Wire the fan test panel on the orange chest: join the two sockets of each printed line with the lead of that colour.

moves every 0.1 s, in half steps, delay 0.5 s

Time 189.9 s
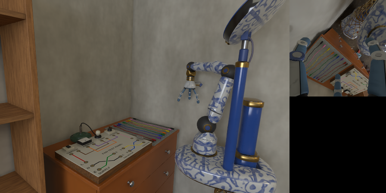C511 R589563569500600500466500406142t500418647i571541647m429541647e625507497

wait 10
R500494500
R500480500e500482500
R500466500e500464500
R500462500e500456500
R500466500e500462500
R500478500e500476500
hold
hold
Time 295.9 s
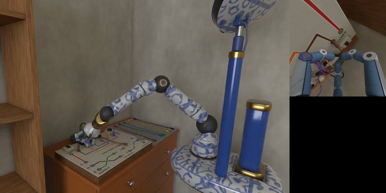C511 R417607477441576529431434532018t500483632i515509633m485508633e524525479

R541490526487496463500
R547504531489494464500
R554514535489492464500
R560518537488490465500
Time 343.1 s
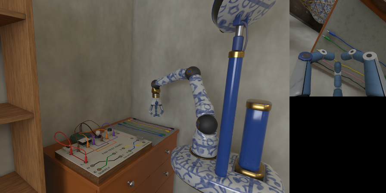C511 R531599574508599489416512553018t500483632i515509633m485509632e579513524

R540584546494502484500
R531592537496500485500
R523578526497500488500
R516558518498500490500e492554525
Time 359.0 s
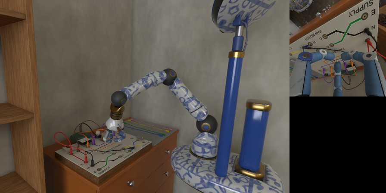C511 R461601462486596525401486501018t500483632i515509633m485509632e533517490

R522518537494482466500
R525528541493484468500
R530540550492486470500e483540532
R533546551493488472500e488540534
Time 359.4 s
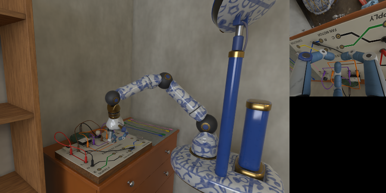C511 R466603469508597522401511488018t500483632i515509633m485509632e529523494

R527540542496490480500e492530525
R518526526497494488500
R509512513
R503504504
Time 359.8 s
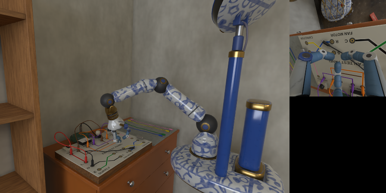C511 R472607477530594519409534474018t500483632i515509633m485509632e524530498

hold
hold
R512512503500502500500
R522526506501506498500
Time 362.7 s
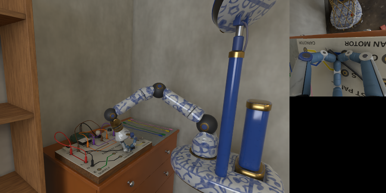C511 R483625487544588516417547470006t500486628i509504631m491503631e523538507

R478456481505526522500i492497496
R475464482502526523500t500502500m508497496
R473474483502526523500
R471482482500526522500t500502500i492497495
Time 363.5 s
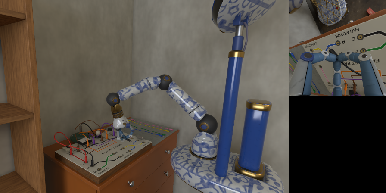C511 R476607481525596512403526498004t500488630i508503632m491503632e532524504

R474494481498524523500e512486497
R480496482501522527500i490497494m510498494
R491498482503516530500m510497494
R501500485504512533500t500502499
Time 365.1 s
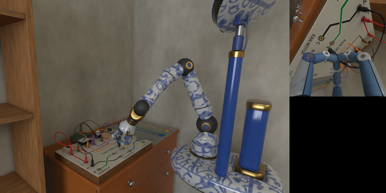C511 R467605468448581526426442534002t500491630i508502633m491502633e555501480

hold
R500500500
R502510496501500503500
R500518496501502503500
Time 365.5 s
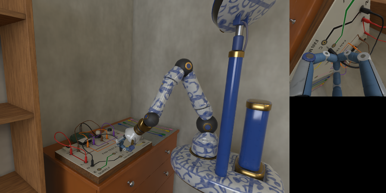C511 R470611466435570531437429530002t500491630i508502633m491502633e551503477

R496516503
R496512509
R496508509
R498506504
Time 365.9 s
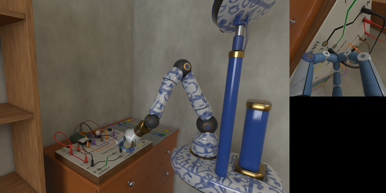C511 R470611466435570531437428530002t500491630i508502633m491502633e550503477

R500504500
hold
hold
R505504498t500505498i486495490m514495490
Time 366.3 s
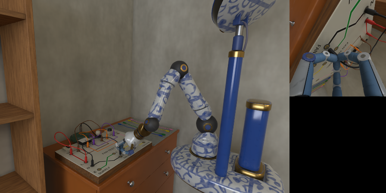C511 R469615467435569532438427530002t500491630i508502633m491502633e546506477

R510506494498498499500t500506497i484493488m516494488
R507512494t500506496i484493487
R503518499t500506496i483493487m517493487
R502520501
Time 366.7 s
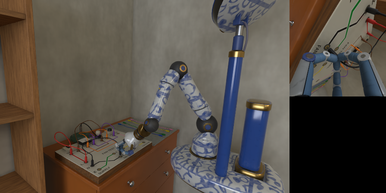C511 R469615467435569532438427530001t500491630i508502633m491502633e545506477

R503522499
R500518500t500506496i483492487
hold
hold
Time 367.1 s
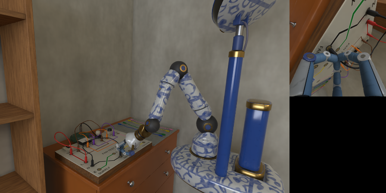C511 R470616466434569531438427530001t500492630i508502634m492502633e545506477

hold
R499506502t500504497i485492488m515492488
R499498502t500498500i493497494m507497494
R504492500t500492502i503503498m497503498
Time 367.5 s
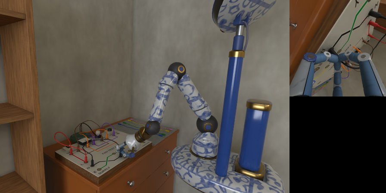C511 R470618466434568531438427530000t500493630i508504634m492504634e543508478

R511488496t500491502i507506499m494506499
R520476492t500493502i507506499m493506500
R529464485m495503501
R545448479i502501500
R557434478499500497500
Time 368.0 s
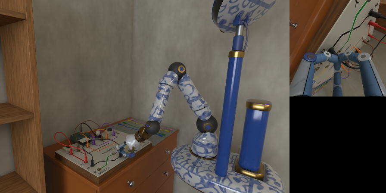C511 R470618466434569531438427530001t500492630i508503634m492503634e544507478

R554442494495502487500
R539460512490502475500
R521476521483500470500
R512484526482500469500
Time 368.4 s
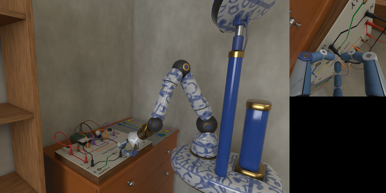C511 R474613464434569531438428530017t500483632i515508632m486508633e550503476

R508486530482500469500
R507488532482500469500
R510490531482498469500
R510490529480498468500
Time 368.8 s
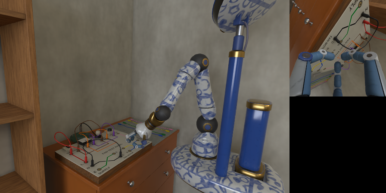C511 R486602463441576528431435533018t500483633i515509632m485508633e572495471

R510490529480500468500
R512492535482500467500
R522494552483500470500
R530496572484502473500
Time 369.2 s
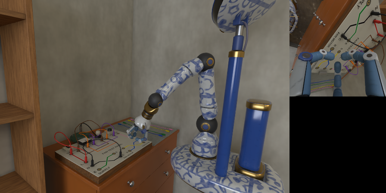C511 R489599469461590517419458540018t500483633i515509632m485508633e578494472

R538500587488504479500
R542502593493504483500
R545502597495504487500
R545504597494506488500
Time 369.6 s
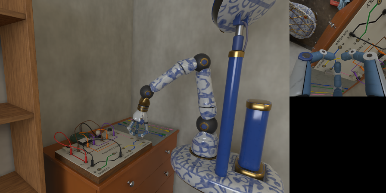C511 R492597475483599502412484544018t500483633i515509632m485508633e573495477

R545504597494506488500
R543504596497504488500
R545504597497504488500
R545504597495506487500
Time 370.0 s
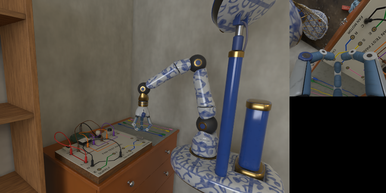C511 R501597493500600492412503547018t500483633i515509632m485508633e571496483

R542504598495506487500
R542504598497504488500e494522555
R545504597497504488500
R545506597497504488500
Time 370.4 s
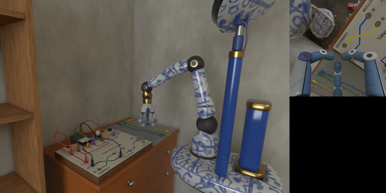C511 R511598514508599487414513550018t500483633i515509632m485508633e571498490

R542514593497504488500
R539528590495504487500
R533552575496504485500
R527576564494502484500
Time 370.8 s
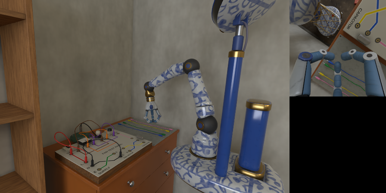C511 R521598535516597483418523552018t500483633i515509632m485508633e569502502

R521588550494502484500
R517586539495502487500
R511568528498500490500
R505546518499500493500
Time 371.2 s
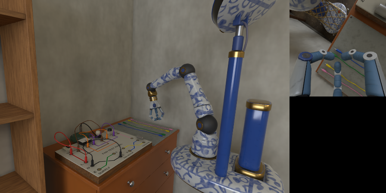C511 R531601556525594478422533554018t500483633i515509632m485508633e566509515

R503522508
hold
hold
R498500499
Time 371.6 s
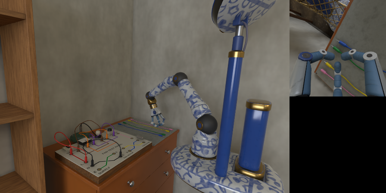C511 R537619568535590472428545553018t500483633i515509632m485508633e559524530

R501504498
R509516491
R518528486502498501500
R520534485
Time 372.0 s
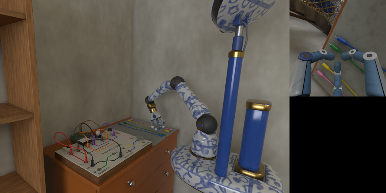C511 R538625570538588471430547553018t500483633i515509632m485508633e557529533

R518532486
R511528492501500503500
R504522497503500504500e510502507
R501514498503500504500i500501501
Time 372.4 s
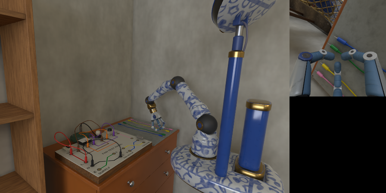C511 R539627569537588472430547553018t500483633i515509632m485508633e557529533

Rt500504501i497500501m504498500
hold
Ri497499501m504498500
Ri496499501m505498500
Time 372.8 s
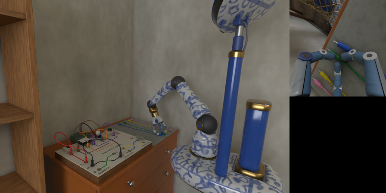C511 R542634567537589473429546553018t500483632i515508632m485508633e558528533

Ri496499501m501500500
Ri496499501
Ri495499500m500500499
Ri499501500
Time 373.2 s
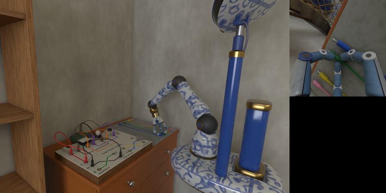C511 R542634567535590474428544554014t500484631i513507632m488507633e560528534

hold
Rt500499501i497500499m502499499
Rt500501500i494498497m505497497
R500512500t500503499i492497495m508496495
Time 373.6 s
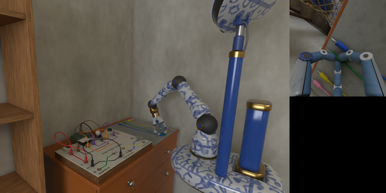C511 R542634567535590474428544554011t500484631i510504633m489507633e560528534

Rt500505499i491497495m508496495
hold
Rt500502501
hold
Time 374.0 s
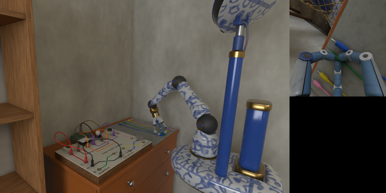C511 R542634567535590474428544553011t500484631i510504633m488507633e560528534

hold
hold
hold
hold
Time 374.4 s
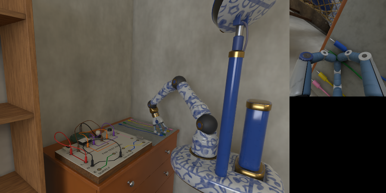C511 R542634567535590474428544553006t500487628i509502632m490505632e560528534

hold
hold
R500480500502500501500
R500448500503500504500t500500502i492499496m506498496
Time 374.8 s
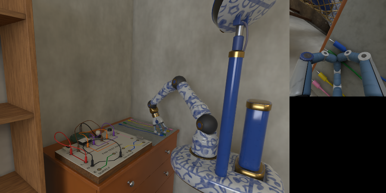C511 R542634567535590474428544553004t500488627i508502632m490504632e560528534

R502414496509498509500t500501501
R505394494515498516500t500502500m507498496
R508384493519500520500t500501501i493499496m506499497
R510382494518500522500t500501500i492498495m507498496
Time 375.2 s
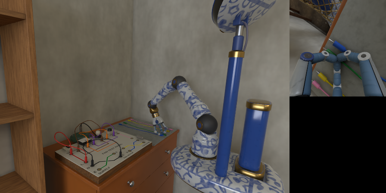C511 R542634567535590474428544553003t500489628i508501631m491503631e560528534

R511382492518500522500t500502500m508498496
R509384491520500523500
R508384493520500523500
R510384494519500520500i491497494m508497495
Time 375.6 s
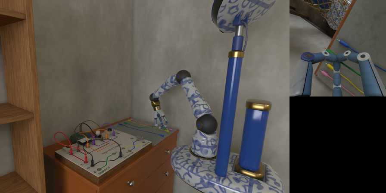C511 R542618566528594480424534555002t500489629i507501632m491503631e566516524

R506384496519498520500
R500386500520498523500t500502499
R483398512520500523500
R463414527520500523500
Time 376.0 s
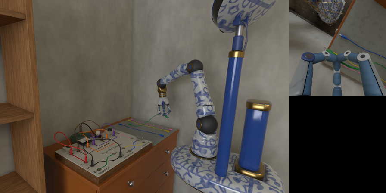C511 R544592565511599496420511559001t500490630i507502632m491503632e577501504

R442438543517500521500
R431458551516500518500
R427476556515500516500
R426486553514498513500
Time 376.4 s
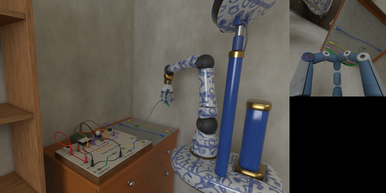C511 R544566564494599512420488558001t500490630i507502633m492503632e584495485

R425488555512498512500
R426488553512500512500
R428478543512500512500
R437464525510500511500
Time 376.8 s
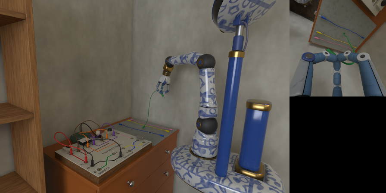C511 R533551573479595525423469555001t500490630i507501633m492503632e583495485

R457442497
R479426470503500504500
R489418457
R489418453
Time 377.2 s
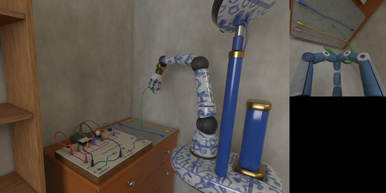C511 R516547585471590533426457552001t500490630i507501633m492503632e579498496

R485430442496500498500
R482444425493500497500
R478466407491498496500
R473486394487498494500
